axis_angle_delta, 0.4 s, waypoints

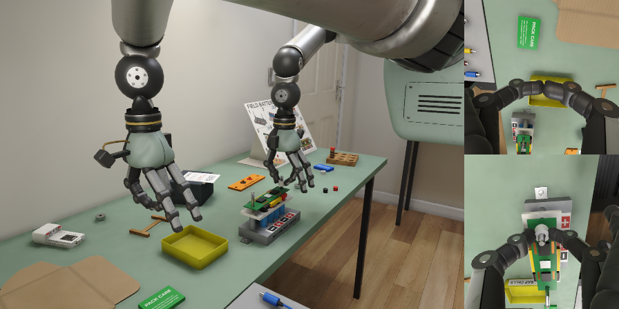R 405 -25 115, 1 -1 -100, -100 1 -1, 12, tips 0 -15 144, 23 77 145, 0 14 146, -23 78 145. L 442 398 175, -1 0 -100, 100 0 -1, 0, tips 0 10 128, 23 -91 138, 0 -4 130, -23 -91 138. Base. Camera -1 737 428, 58 -77 -27, -80 -60 -1

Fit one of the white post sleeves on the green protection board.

right position: 0.0 0.0 -1.0; rotation: 0.23 -0.76 -0.61 0.1; gripper: 0.0; thumb: 0.0 0.9 -0.4; index: 0.0 0.0 0.0; middle: 0.0 -1.5 -0.6; ring: 0.0 0.1 0.0
left position: 0.0 0.0 0.0; rotation: 0.73 -0.66 0.17 0.6; thumb: 0.0 -0.2 0.0; index: 0.0 0.0 0.0; middle: 0.0 0.3 -0.1; ring: 0.0 0.0 -0.1
base: 0.0 -0.1 0.0
